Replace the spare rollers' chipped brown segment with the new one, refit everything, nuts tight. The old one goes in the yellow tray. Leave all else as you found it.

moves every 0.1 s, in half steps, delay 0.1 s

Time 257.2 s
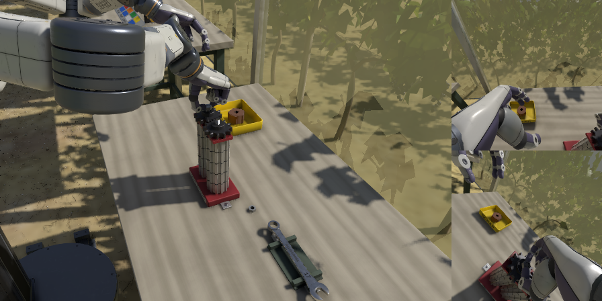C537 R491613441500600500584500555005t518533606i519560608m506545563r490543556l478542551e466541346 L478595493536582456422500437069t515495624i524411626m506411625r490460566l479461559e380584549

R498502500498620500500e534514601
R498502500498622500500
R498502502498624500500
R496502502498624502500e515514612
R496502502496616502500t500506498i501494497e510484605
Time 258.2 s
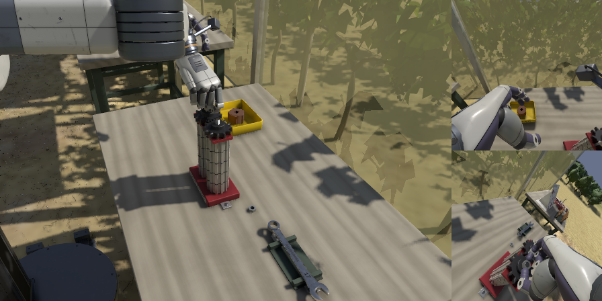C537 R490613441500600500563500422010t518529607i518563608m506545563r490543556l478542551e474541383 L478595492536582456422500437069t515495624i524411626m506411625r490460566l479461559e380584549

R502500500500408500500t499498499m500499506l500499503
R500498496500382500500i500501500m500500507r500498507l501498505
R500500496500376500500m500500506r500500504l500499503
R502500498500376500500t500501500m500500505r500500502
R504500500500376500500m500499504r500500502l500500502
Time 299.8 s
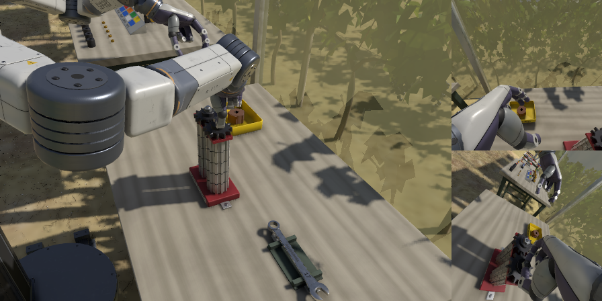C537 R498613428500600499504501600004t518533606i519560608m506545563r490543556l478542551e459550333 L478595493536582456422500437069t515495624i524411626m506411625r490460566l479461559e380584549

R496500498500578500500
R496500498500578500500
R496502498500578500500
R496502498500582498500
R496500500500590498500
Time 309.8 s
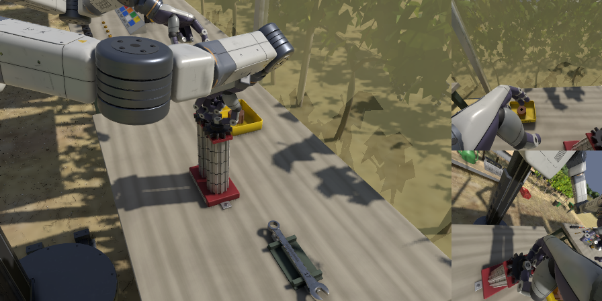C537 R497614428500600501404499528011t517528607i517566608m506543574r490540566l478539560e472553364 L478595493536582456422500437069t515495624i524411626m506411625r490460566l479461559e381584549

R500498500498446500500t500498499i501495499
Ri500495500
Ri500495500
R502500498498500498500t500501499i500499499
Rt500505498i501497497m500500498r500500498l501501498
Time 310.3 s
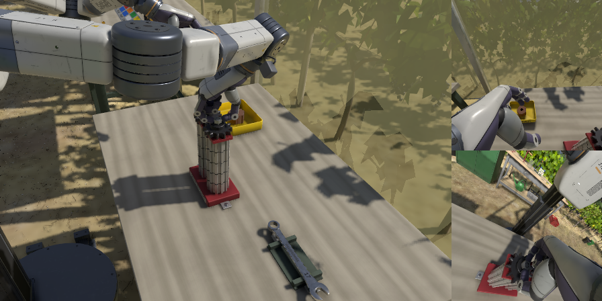C537 R496613428499600501401499485008t518528606i518559609m506543574r490540566l478539560e473551374 L478595492536582456422500437069t515495624i524411626m506411625r490460566l479461559e380584549

Rt500508498i501494496m500500497r500500497
Ri501493496m500500497l501501497
R502500498500518500500t501506498i502491496m500500497r500500497
R502500498500560500500i502491496m500500497r500500497l501500498
R502502498500598500500m500500497r500500497l500500498e486504421
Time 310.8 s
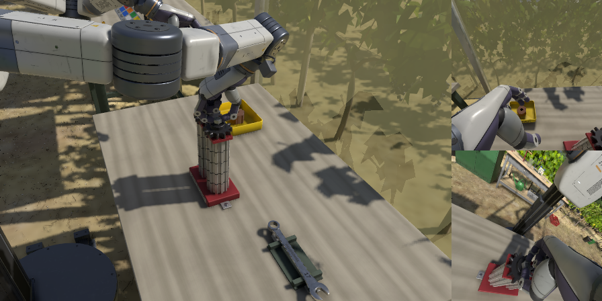C537 R497613429500600500401500488004t518532606i518560608m506543571r490540563l479540557e473551373 L478595493536582456422500437069t515495624i524411626m506411625r490460566l479461559e380584549

R504502496500620500500t500506497m500500497r500500497l500500498
R502502496500624500500
R502502496500624500500m500500497r500501497l500501498e461496387
R500502496500622500500
R500502496500620500500m500500497r500501498l500501498e454478402
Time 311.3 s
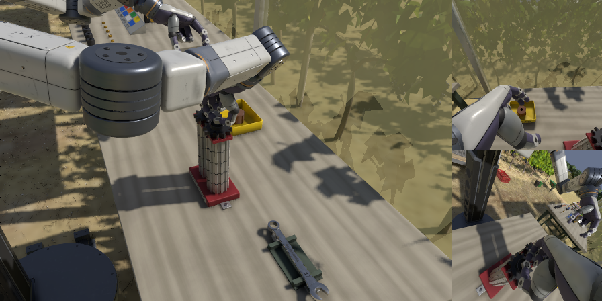C537 R497613429500600500432501573004t518532606i519560608m506543567r490540559l479540554e468552351 L478595493536582456422500437069t515495624i524411626m506411625r490460566l479461559e381584549

R498502496502614500500e460468423
R498502496502596500500m500501498r500501498l500501498
R496502496500582500500
R496504498500574500500
R496504498500572500500m500501499r499502499e491476483
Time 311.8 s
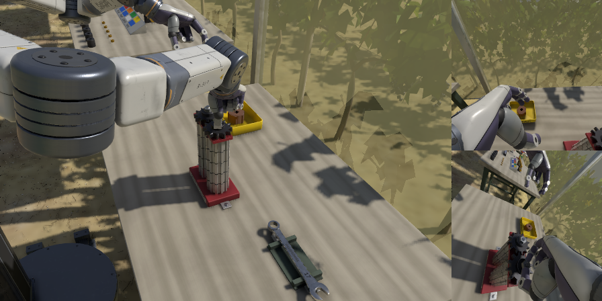C537 R498613428500600499514501599004t518532606i519560609m506544563r490542556l478542551e460546334 L478595493536582456422500437069t515495624i524411626m506411625r490460566l479461559e380584549

R496502498500570500500
R496500500500570500500e502490502
R496502500500574498500
R496502500500584498500
R496500500500594498500e523512534
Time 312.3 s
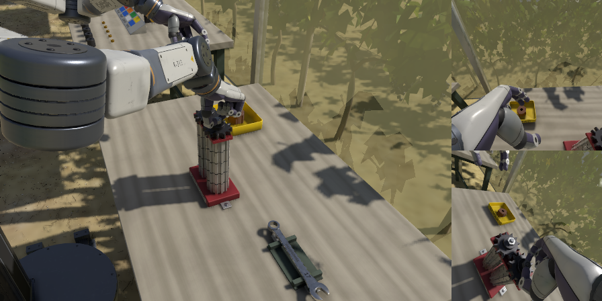C537 R498613427499600500569501573004t517533606i519560608m506545562r490543555l478542551e459543332 L478595493536582456422500437069t515495624i524411626m506411625r490460566l479461559e380584549

R496500500500606500500
R496502500498616500500
R496502502498620500500e548514600
R496500502498622498500
R498500502498624500500e537518611
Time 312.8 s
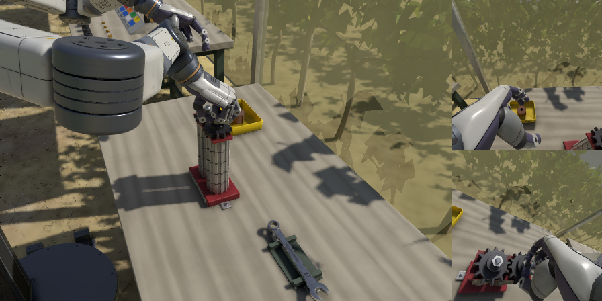C537 R497613427499600501598501481004t517533606i519560608m506545562r490543555l478542551e469547352 L478595493536582456422500437069t515495624i524411626m506411625r490460566l479461559e381584549

R498502504498620500500t501504498i501493496e528512603
R498500504498586500500t500502499i500497498e518494576
R500500502498544500500t500499500i500501500e509484541
Rt500497500i500502500e505480518
Rt500495500i500504500
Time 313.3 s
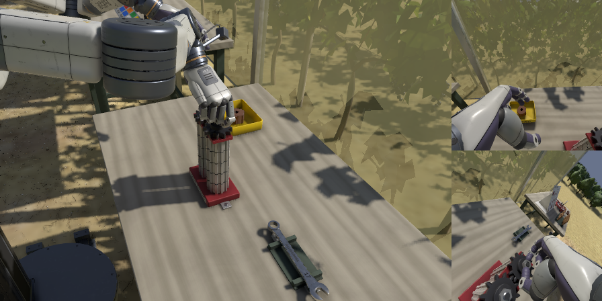C537 R496613427500600501562500422005t517532606i519561609m506545562r490543555l478542551e473546367 L478595493536582456422500437069t515495624i524411626m506411625r490460566l479461559e380584549

R502502500498462500500t500493501i499506499m500499504r500498504l500499503e498478480
R502500500500414500500t501496500m500498507
R500500496500384500500t500499500m500498508r500498507l501498506
R500498496500378500500i499500500m500499507r500500504l501499503
R502500498500376500500t500501500m500500505r500500504l500500503
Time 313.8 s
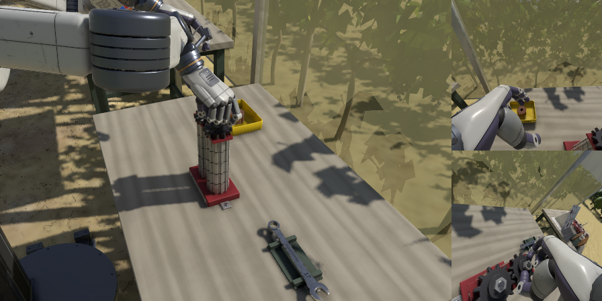C537 R497614427500600500594500467013t517526606i518567608m506543570r490541561l478540555e469542353 L478595493536582456422500437069t515495624i524411626m506411625r490460566l479461559e380584549

R502500500500378500500l500500502
R502500502502384500500m500501502r500500502e455488414
R502500502502394500500r500500502
R502498500502404500500l501500501
R502500500502418500500
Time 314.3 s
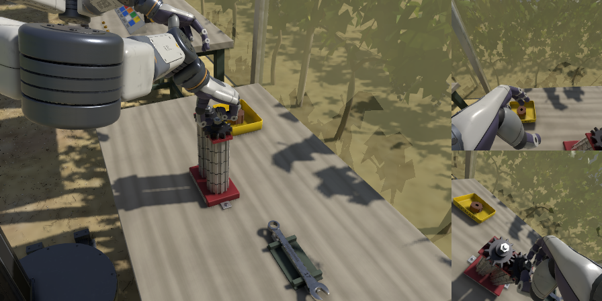C537 R497614427499600499585501553013t517527606i517567608m506544574r490541564l478540558e461540336 L478595493536582456422500437069t515495624i524411626m506411625r490460566l479461559e380584549

R502498502504428500500r500499501
R504500502502436500500l500499501
R504500500502436498500
R502500502500434498500
R500500502500434500500e507538509
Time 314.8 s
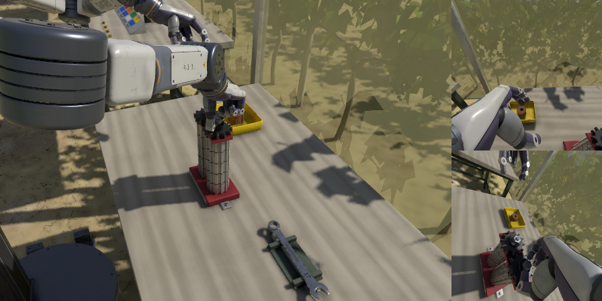C537 R498614428500600499537501593013t517527606i517567608m506544574r490540566l478539559e459538334 L478595493536582456422500437069t515495624i524411626m506411625r490460566l479461559e380584549

R500500502500432500500e509556513 Le502506500
R500500502500420502500e514566525
R498498502502402500500
R496502504502388500500
R498500504500382500500
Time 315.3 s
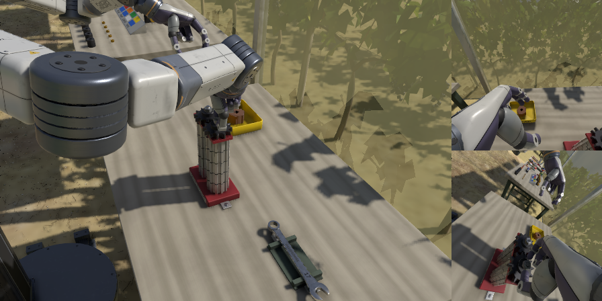C537 R497614428500600499473501596013t517527606i517567608m506544574r490540566l478539559e463550340 L478595492536582456422500437069t515495624i524411626m506411625r490460566l479461559e381584549

R498500504500380500500e542508606
R498500502498378500500t500501500i500499500
R498500500498378498500t500505500i500495500e531482611
R498500500498378498500
R500498500498406500500t500501500i501495500
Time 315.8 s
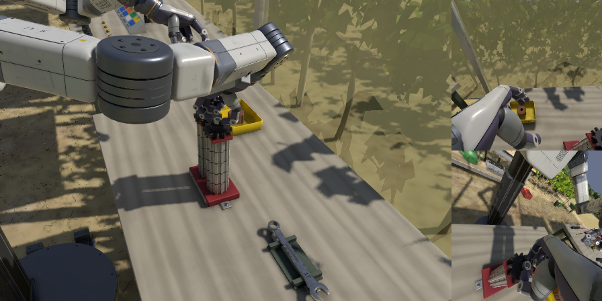C537 R497614428500600501401500517010t517529606i518564608m506544574r490540566l478539559e473551369 L478595493536582456422500437069t515495624i524411626m506411625r490460566l479461559e380584549

R500500500496450500500t500498500i501495500
Ri501495500
R500500496498498498500t500499500i500499500
Rt500503499i500498498m500500499r500500499l501500499
Rt501506498i501495497m500500497r500500497l501501497
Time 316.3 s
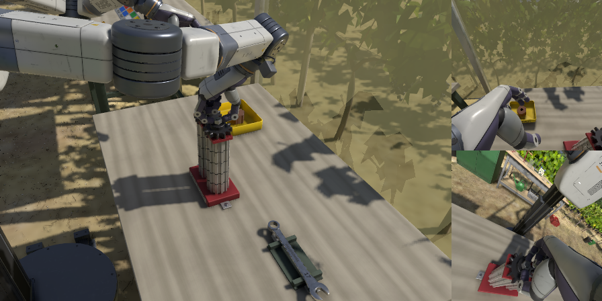C537 R496613428500600500401500484008t517528606i518560609m506544574r490540566l478539559e473551374 L478595493536582456422500437069t515495624i524411626m506411625r490460566l479461559e380584549

Rt501508497i501493496
Rm500500497r500500497
R502500500500528500500t500507497i501491496m500500497r500500497l501500498
R502500500500574500500m500500497l501500498e494500449
R504502500500608498500m500500497r500500497l500500498
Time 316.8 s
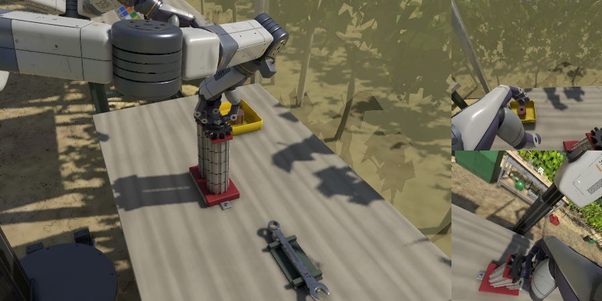C537 R497614428500600500400500497005t518532606i518560608m507544570r490540562l479540556e473551370 L478595493536582456422500437069t515495624i524411626m506411625r490460566l479461559e380584549

R504502498500620498500m500500497r500500497l500500498
R502502498500624500500e467498387
R502502498502624500500m500500497r500501497l500501498
R502502496502620500500
R502502496502620500500e457476410
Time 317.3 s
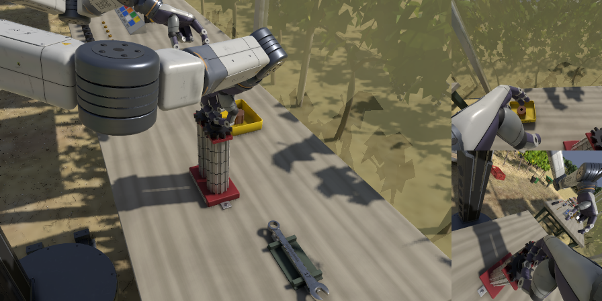C537 R497614428500600499437501577005t518532606i518560608m507544566r490540559l479540553e467551349 L478595493536582456422500437069t515495624i524411626m506411625r490460566l479461559e380584549

R500502496500608500500m500501498r500501499l500501499
R500502496500592500500e474462452
R498502498500578500500
R498502498500572500500r500501499
R498502498500570498500
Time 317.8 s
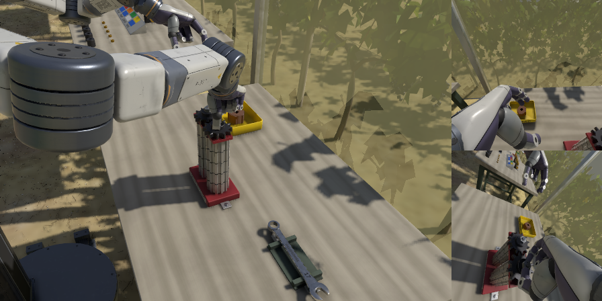C537 R498614428500600500518501598005t518532606i518560608m507545563r490541557l478542551e460544334 L478595493536582456422500437069t515495624i524411626m506411625r490460566l479461559e381585549

R498502498500568498500e498484498
R496502498500568500500
R496502498498574500500
R496502498498586500500
R496502498498596500500e527512542
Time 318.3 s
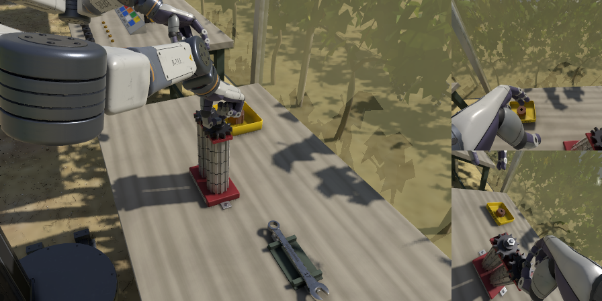C537 R498614427499600500570500571005t518533606i518560609m507545563r490542556l478542551e459542333 L478595493536582456422500437069t515495624i524411626m506411625r490460566l479461559e380584549

R496502500500608500500
R496502500498616500500e546514584
R496502500498622500500
R496502500496622500500e543516612
R496502502496622500500
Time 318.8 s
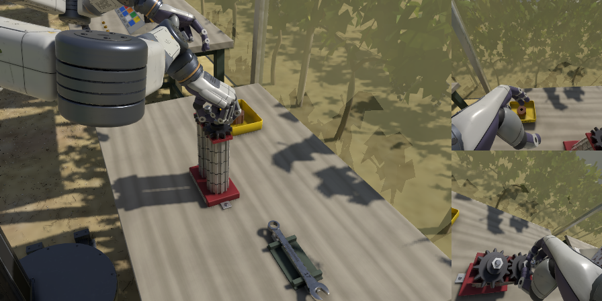C537 R497614427499600501599501487005t518532606i518560609m507545563r490542556l478542551e468545349 L478595493536582456422500437069t515495624i524411626m506411625r490460566l479461559e380584549

R496502502498616500500t499504498i501493496r500501500e526504598
R498502502498578500500t500501500i501497499
R498502502498534502500t500499500i500501500r500499500
R498502500498510502500t500497500i499503500r500499500
R500500500500494502500t500495500i499505500
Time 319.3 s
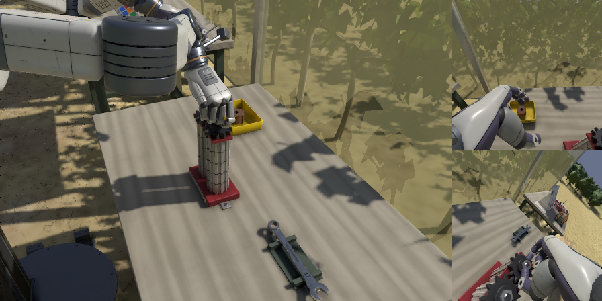C537 R497614427500600500562500422006t518532607i518561609m507545563r490543556l478542551e473547367 L478595493536582456422500437069t515495624i524411626m506411625r490460566l479461559e381584549

R502500500500452500500t500494500i499507499m500499505r500499504l500499501e495480467
R502500498500406500500t500497500i500504499m500498507l501497503
R500500496500382500500m500498508r500499507l501498505
R500498496500376500500t500501500i500499500m500500506l500499503e466476399
R502498498500376500500m500501504r500500504l500500502
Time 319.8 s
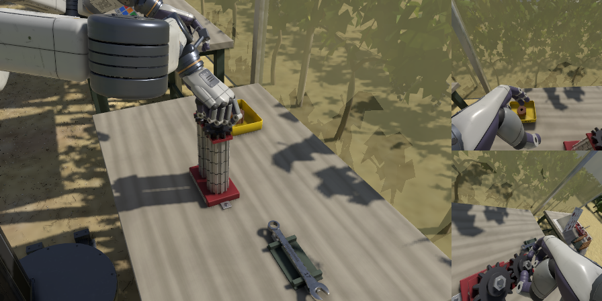C537 R497614427499600500592500461014t518526606i517567608m507543570r491541561l479539554e470544357 L478595493536582456422500437069t515495624i524411626m506411625r490460566l479461559e380584549

R504500502502378500500l500500502
R502502502502386498500r500500502
R502500502502396500500m500500501e466478445 Le502500500
R502498500502408500500l500500502
R504498500502422500500
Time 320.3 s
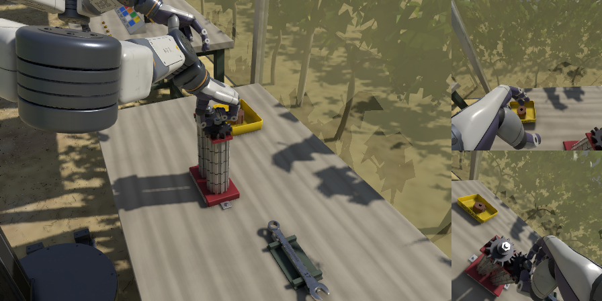C537 R497614427499600499578501563013t518527606i517567608m507544574r491540566l478539558e460538335 L478595492536582456422500437069t515495624i524411626m506411625r490460566l479461559e380584549

R502498502502432500500
R504500500502438500500
R504500500500438498500
R502500500500436498500e506530506
R500500502500434500500e508552505
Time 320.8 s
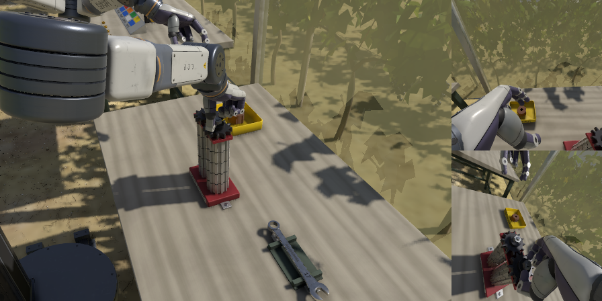C537 R498614427500600499531501595013t518527606i517567608m507544574r491540566l478539559e460538334 L478595493536582456422500437069t515495624i524411626m506411625r490460566l479461559e380584549

R500500502500430502500e509562513 Le502500500
R500498502500416500500e518566531
R498500504502398500500
R498502504502384500500
R498500504500378500500
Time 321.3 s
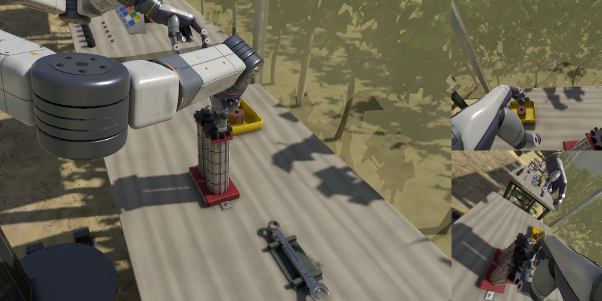C537 R497614428500600499470501595013t518527606i517567608m507544574r491540566l478539559e463551340 L478595492536582456422500437069t515495624i524411626m506411625r490460566l479461559e381584549

R498500504500376500500
R498500502500376500500t500504500i501496500e535494611
R498500502498378500500t500505500i501495500
R498498500498380498500i501495500e522480602
R498498500498414498500t499498500i500495500
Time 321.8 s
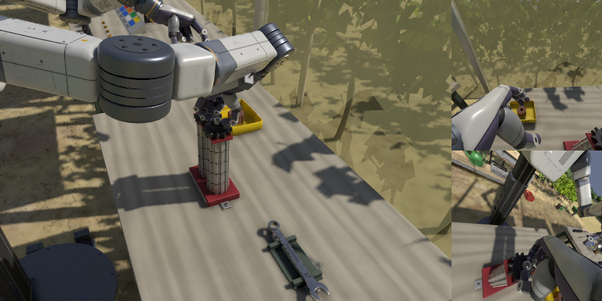C537 R497614428500600501403499522009t518529607i518564608m507544574r491540566l478539559e472553365 L478595493536582456422500437069t515495624i524411626m506411625r490460566l479461559e381584549

R500498498496458498500i500495500
R502500496496490498500i500495500
R502500498t500501499i500499499
Rt501505498i501497497m500500498r500500499l501500499
Rt501508497i501494496m500500497r500500497l501500497
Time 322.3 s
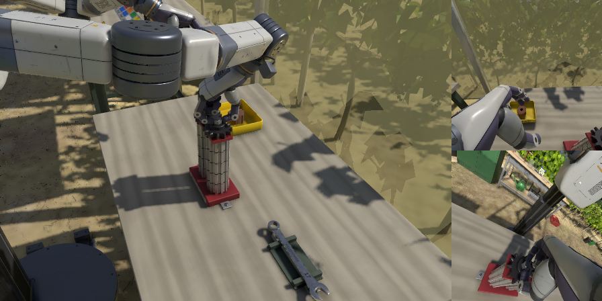C537 R496614428500600500401500484008t517528606i518559609m507544574r491540566l478539559e473551374 L478595492536582456422500437069t515495624i524411626m506411625r490460566l479461559e380584549

R502500500500502500500m500500497
R502500500500534500500t501506498i502491496m500500497r500500497
R502500500500578500500t500506498m500500497r499500497l501501498e491502441
R502500498500610500500i502491496m500500497l501501498
R502500496500620500500m500500497r500500497l500501498
